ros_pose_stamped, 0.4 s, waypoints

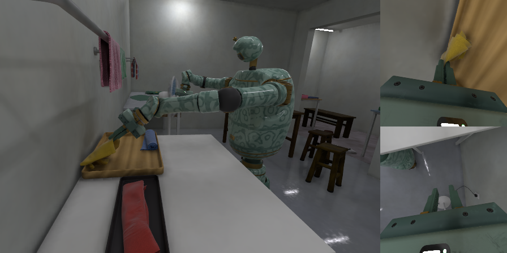R 409 -298 153, 17 7 -98, 98 1 17, 26. L 779 226 117, 79 1 -61, -61 0 -79, 3. Base. Camera 661 1030 386, -23 -94 -26, -97 22 6
right_pose: {position: {x: 0.4093, y: -0.2982, z: 0.1531}, orientation: {x: 0.700, y: 0.708, z: 0.084, w: 0.038}}
right_gripper: {position: 0.0262}
left_pose: {position: {x: 0.7789, y: 0.2259, z: 0.1173}, orientation: {x: -0.636, y: 0.633, z: -0.308, w: 0.316}}
left_gripper: {position: 0.0028}
base: {forward: 0.0000, left: 0.0000, turn_left: 0.000}

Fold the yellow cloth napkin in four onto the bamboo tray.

right_pose: {position: {x: 0.4092, y: -0.2982, z: 0.1530}, orientation: {x: 0.700, y: 0.708, z: 0.084, w: 0.039}}
left_pose: {position: {x: 0.7538, y: 0.2258, z: 0.0924}, orientation: {x: -0.650, y: 0.647, z: -0.277, w: 0.285}}
left_gripper: {position: 0.0052}
base: {forward: 0.0000, left: -0.0001, turn_left: 0.000}
